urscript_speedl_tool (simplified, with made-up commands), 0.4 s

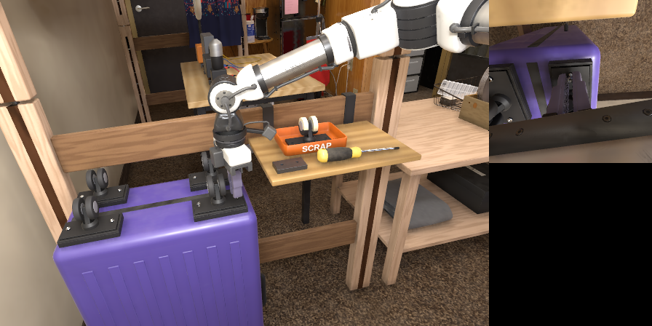R -47 399 596, 1 100 -1, 37 -1 -93, 8. Base. Camera 1101, -3 48 87, 100 7 0

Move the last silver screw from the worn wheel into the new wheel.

speedl(in_tool([-0.001, 0.001, 0.009, 0.00, 0.00, 0.00]), a=5)
rq_move(255)
set_base([0.000, 0.000, 0.000])
